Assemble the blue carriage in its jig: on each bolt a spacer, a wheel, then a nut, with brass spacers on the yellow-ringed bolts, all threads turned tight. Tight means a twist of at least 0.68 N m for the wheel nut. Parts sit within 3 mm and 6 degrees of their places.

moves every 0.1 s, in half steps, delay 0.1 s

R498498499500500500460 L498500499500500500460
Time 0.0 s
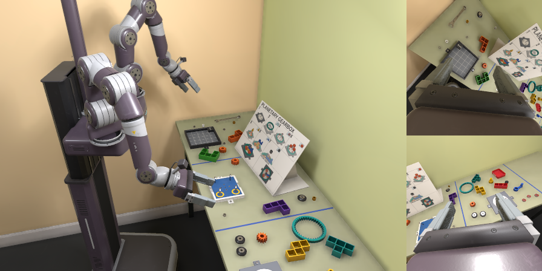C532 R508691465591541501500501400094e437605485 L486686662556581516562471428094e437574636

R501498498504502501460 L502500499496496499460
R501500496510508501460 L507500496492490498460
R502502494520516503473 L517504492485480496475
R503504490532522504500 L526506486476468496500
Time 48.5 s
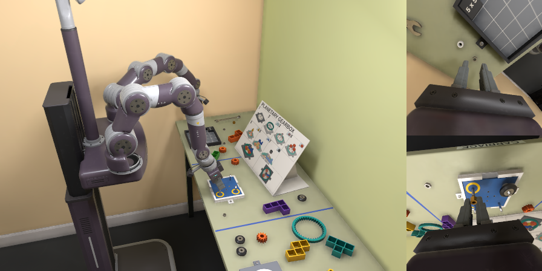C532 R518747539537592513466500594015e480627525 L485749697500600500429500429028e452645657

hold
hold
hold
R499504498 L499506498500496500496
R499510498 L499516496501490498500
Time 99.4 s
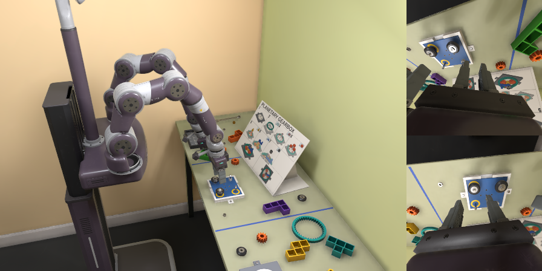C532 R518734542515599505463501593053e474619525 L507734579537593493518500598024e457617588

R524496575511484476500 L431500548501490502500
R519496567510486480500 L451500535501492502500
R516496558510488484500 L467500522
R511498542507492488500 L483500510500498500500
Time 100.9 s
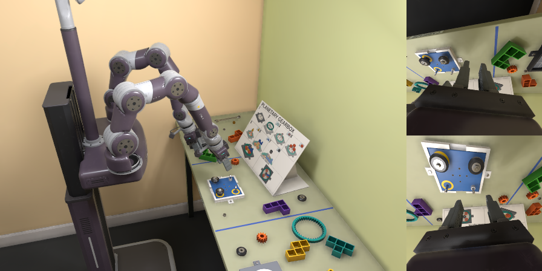C532 R524734561532593518452500588053e472622532 L496734587537593495512500599024e454614592

L500500500
hold
B502498500
B508492500
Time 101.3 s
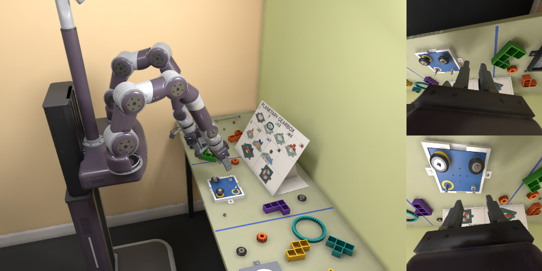C532 R524734560532593518452500588053e472622532 L496734587537593495512500599024e455614592

B516484500
L503500495 B524476499
B531469499
B537463499
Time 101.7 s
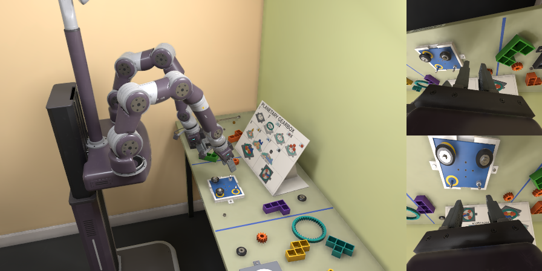C532 R533734555533593517452501588053e484622524 L505734581537593495512500599024e467614584

B542458500
B545455499
B546454499
B545455499
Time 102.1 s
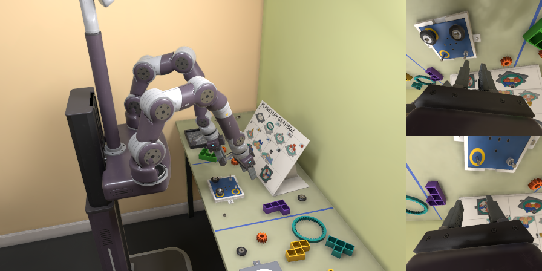C532 R556734540532593517452500588053e507622510 L528734567537593495512500599024e490614570

B543457499
B540460499
B535465500
B529471500
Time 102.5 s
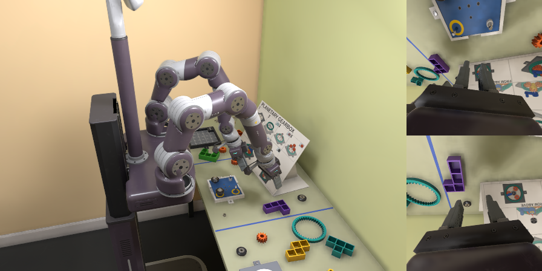C532 R578734526532593518452500588053e528622497 L551734553537593495512500599024e511614557

B521479499
B513487499
hold
hold
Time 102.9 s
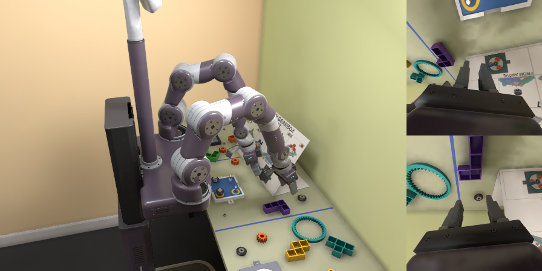C532 R588734519532593518452500588053e536622492 L561734546537593495513500599024e519614552

hold
hold
hold
hold
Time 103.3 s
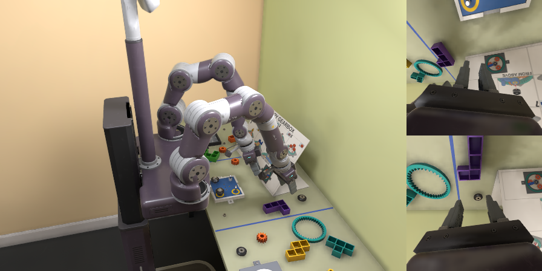C532 R587734520532593517452500588053e536622492 L560734547537593495513500599024e519614552

hold
hold
hold
hold
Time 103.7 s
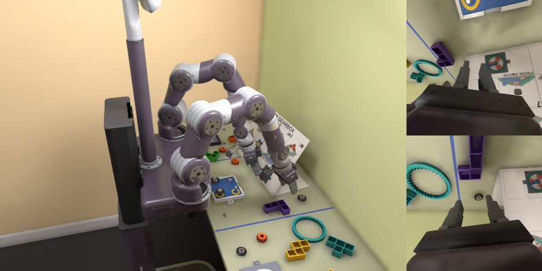C532 R587734520532593517452500588053e536622492 L560734547537593495513500599024e519614552

R488498505500498500496 L497498512500496500500
R474498512500494500500 L493498525500492500500
R453498521500488500500 L486498546500486500500
R436498529500484500500 L482498568500478500500
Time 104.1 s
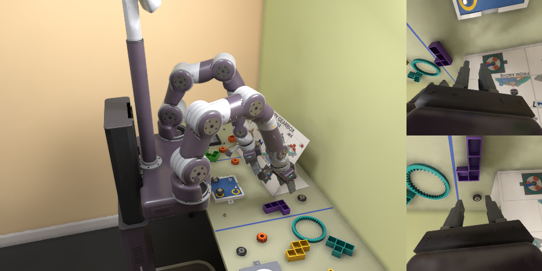C532 R584734522532593518449500586049e533621493 L559734551537593497508500600024e519614555

R431498535500482500500 L477498585502472501500
R431500535500482500500e463496513 L475498595502468501500e499498527
R445500527500486500500e469498508 L476498599502466499500e491498558
R464500517500492500500e478500504 L475498601501466498500e495500534
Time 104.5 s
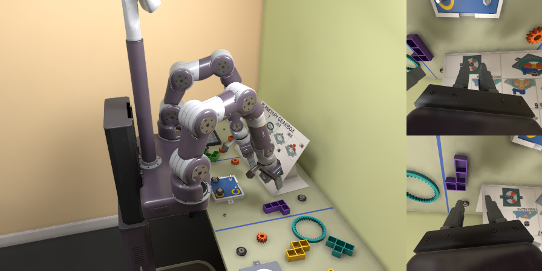C532 R570734528529593522439500579049e526619495 L555734569537593505487500599024e517613566

R480498511 L471498600500466500500
L471498600500466500500
R496498501500500500500 L463498598502464501500
R496500499 L456498594502464501500
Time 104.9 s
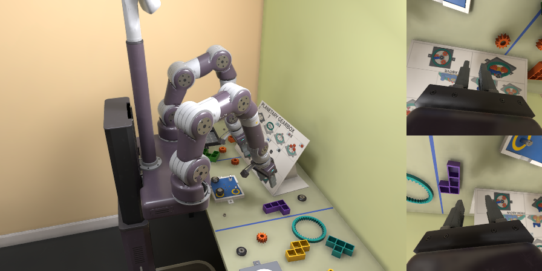C532 R567734530529593523437500577049e524619495 L549734591535593513463501593024e513613579

L448496587502466501500
L440496583502466501500
L437498582502464501500
L437498582502464501500
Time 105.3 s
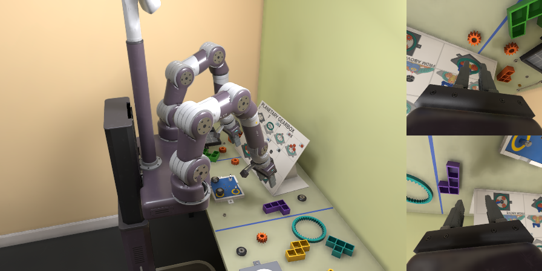C532 R567734530528593523437500577049e524620495 L537734611530593521440501580024e506613590

L435498582501466502500
L435498580501466502500
L441498573504470501500
L449498561502474501500
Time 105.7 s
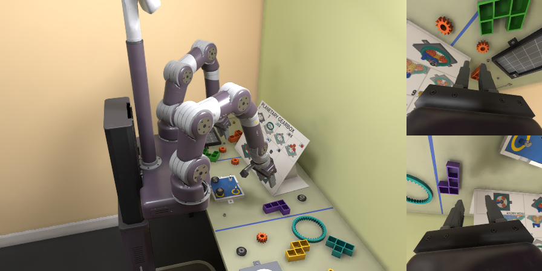C532 R567734530528593523437500577049e524620495 L524734628524593528422501563024e498613599

L463498544502482501500
L476498527502488501500
L489496511
L495496503
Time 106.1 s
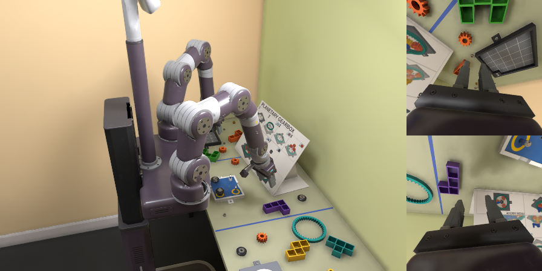C532 R567734530528593523437500577049e524620495 L517734637520593531415501553024e495614602

hold
hold
hold
hold
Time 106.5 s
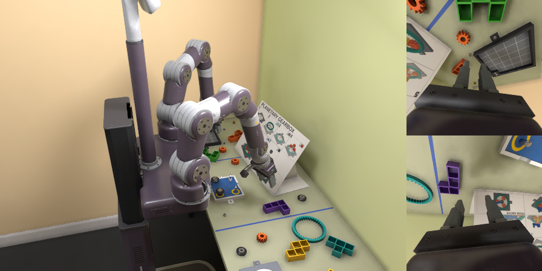C532 R567734530528593523437500577049e524620495 L517734637520593531415500553024e495614602

L499498496
L499496496
hold
hold
hold
